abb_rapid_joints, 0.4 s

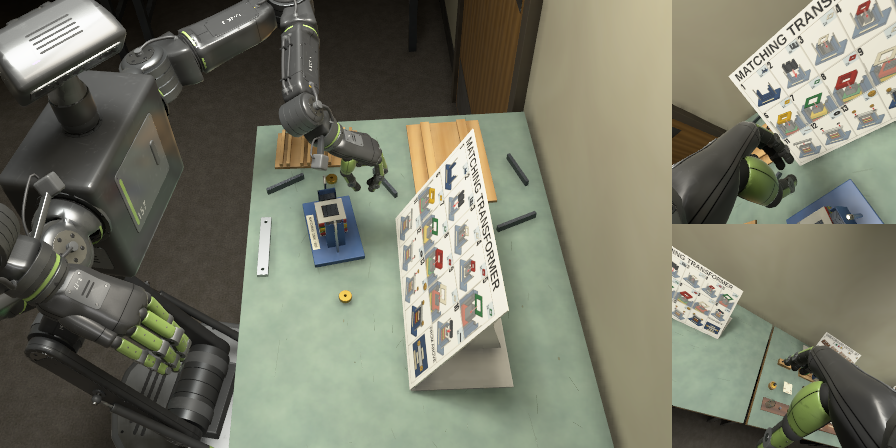R joints 35 115 14 107 117 -94 22, 278 -403 500, 1 0 -100, 100 0 1, 96, tips 15 -12 123, 21 106 124, 4 106 125, -13 107 122, -28 104 102. L joints 100 47 -104 126 55 -87 101, 447 178 176, 0 1 -100, -95 -33 -1, 13, tips 15 -34 124, 24 -62 125, 6 -61 124, -10 -40 62, -21 -39 56. Torso joints 444. Base. Camera 647 -786 1234, -17 62 -77, 98 19 -6
T_ROB_R: MoveAbsJ [35.5,114.9,14.2,107.2,117.5,-93.6,21.6], vmax, fine, tool0;
T_ROB_R: g_MoveTo 96.0;
T_ROB_R: Set_thumb [14.9,-12.1,123.1];
T_ROB_R: Set_index [21.1,105.7,124.2];
T_ROB_R: Set_middle [3.9,106.3,125.3];
T_ROB_R: Set_ring [-12.5,106.7,121.6];
T_ROB_R: Set_little [-28.2,104.4,102.2];
T_ROB_L: MoveAbsJ [99.6,46.9,-104.0,125.5,54.6,-86.8,100.8], vmax, fine, tool0;
T_ROB_L: g_MoveTo 12.9;
T_ROB_L: Set_thumb [15.5,-33.6,123.6];
T_ROB_L: Set_index [23.6,-61.6,124.7];
T_ROB_L: Set_middle [6.4,-61.3,124.3];
T_ROB_L: Set_ring [-10.1,-40.1,62.4];
T_ROB_L: Set_little [-21.1,-39.2,56.3];
Set_torso [444.1];
Set_base [0.0,0.0,0.0];

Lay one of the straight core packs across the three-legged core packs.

T_ROB_R: MoveAbsJ [35.4,115.1,14.3,107.3,117.6,-93.5,21.7], vmax, fine, tool0;
T_ROB_R: Set_thumb [14.9,-12.0,123.1];
T_ROB_L: MoveAbsJ [99.6,47.2,-104.0,125.6,54.6,-86.7,100.7], vmax, fine, tool0;
T_ROB_L: g_MoveTo 18.1;
T_ROB_L: Set_thumb [15.4,-30.1,124.5];
T_ROB_L: Set_index [23.6,-62.9,125.7];
T_ROB_L: Set_middle [6.4,-63.4,125.3];
T_ROB_L: Set_ring [-10.1,-40.0,66.3];
T_ROB_L: Set_little [-21.0,-39.2,59.0];
Set_base [77.2,33.7,6.1];
